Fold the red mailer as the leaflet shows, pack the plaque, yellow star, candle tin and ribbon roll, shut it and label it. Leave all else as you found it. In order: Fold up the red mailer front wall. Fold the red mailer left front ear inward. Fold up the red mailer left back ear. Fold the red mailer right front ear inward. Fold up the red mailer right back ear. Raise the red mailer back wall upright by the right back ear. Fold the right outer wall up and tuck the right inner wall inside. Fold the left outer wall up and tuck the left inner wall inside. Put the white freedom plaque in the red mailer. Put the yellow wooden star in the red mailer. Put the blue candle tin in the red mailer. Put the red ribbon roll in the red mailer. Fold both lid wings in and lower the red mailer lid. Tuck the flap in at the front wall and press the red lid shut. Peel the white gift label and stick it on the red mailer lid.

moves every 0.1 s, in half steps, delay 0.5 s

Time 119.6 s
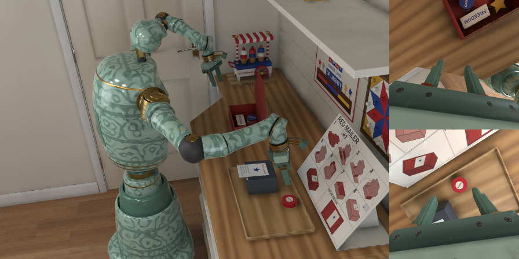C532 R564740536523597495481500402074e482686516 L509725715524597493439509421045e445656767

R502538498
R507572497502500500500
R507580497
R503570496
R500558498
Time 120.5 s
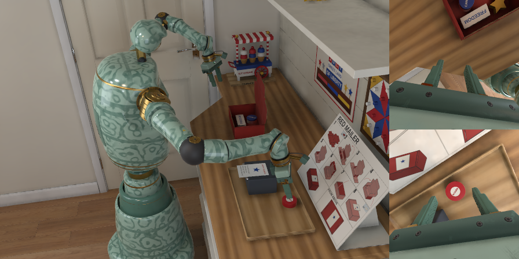C532 R565754533524597496480500402074e482688517 L509725715524597493439509421045e445656767

hold
hold
R500498500500500500460
R500498500500500500460
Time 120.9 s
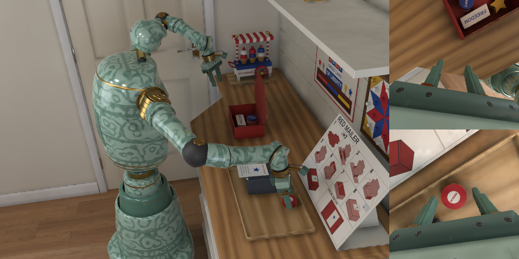C532 R565765533524597496480500402074e484691518 L509725715524597493439509421045e445656767

R500498500500500500460
R500500500500500500490
R500500500500500500490
R498498500500500500490
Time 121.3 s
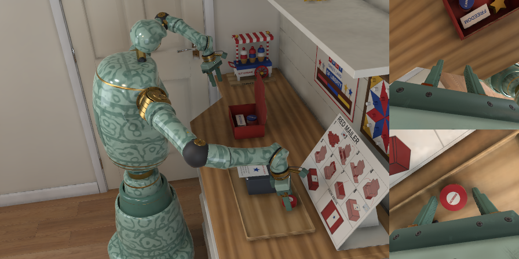C532 R565766533524597496480500402074e484692518 L509725715524597493439509421045e445656767

hold
hold
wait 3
R500456500
R498414502
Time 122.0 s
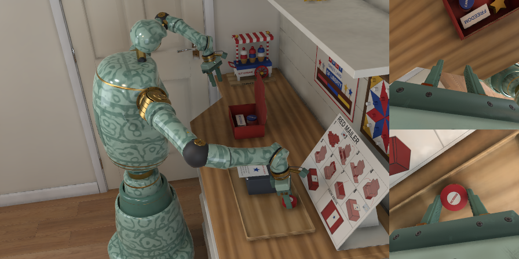C532 R565766533524597495480500402052e484692518 L509725715524597493439509421045e445656767

R496394501
R498398500
R500418500
R500444500
R498472500
R498490500
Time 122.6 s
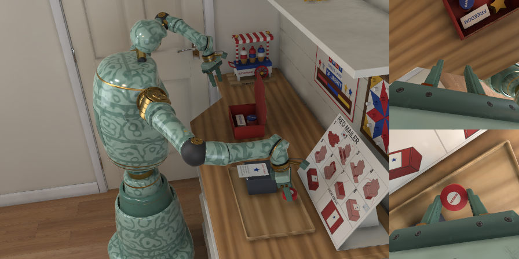C532 R565755533524597495480500402052e483689517 L509725715524597493439509421045e445656767

R500498500
hold
hold
hold
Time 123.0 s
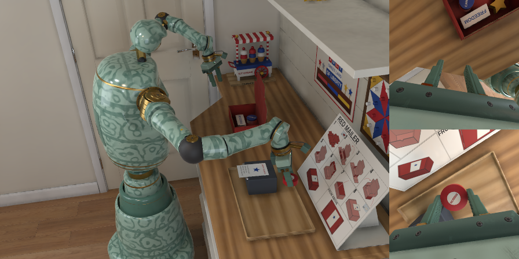C532 R565739533524597495480500402052e482686516 L509725715524597493439509421045e445656767

B500503496
B498513486
B496527472
B496539460
B495546453
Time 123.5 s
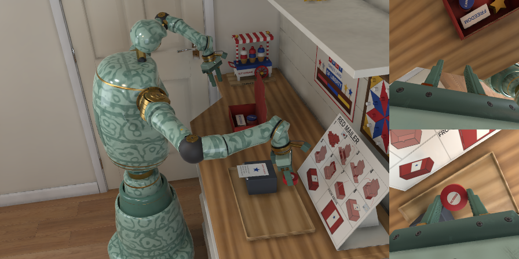C532 R565739533524597495480500402052e482686516 L509725715524597493439509421045e445656767

B495547452
B495543455
B496534463
B498523476
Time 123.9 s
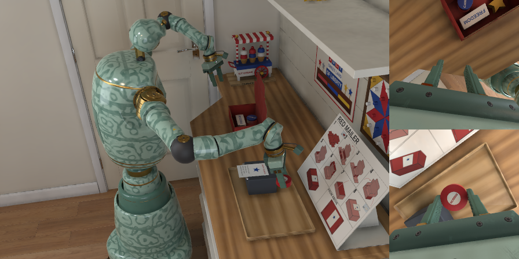C532 R556739531523597494475500403052e474686518 L510725716523597492435509425045e448656770

B499510490
hold
hold
hold
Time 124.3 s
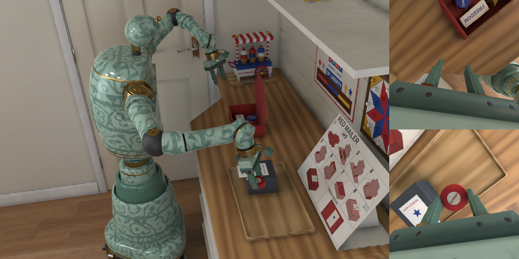C532 R533739531523597491462500408052e450686529 L513725720522597488425509435045e459656782

hold
hold
hold
R498500508 L504498500500504500500
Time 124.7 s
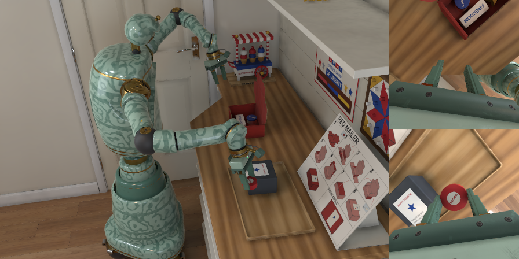C532 R528739530522597490459500409052e443686533 L514725720521597488423509437045e463656785

R496502552500494500500 L536492501500518502500
R496504600500488500500 L568486501502534504500
R495506622500486500500 L584486501502544506500
R495506626500486502500 L586484501502546506500
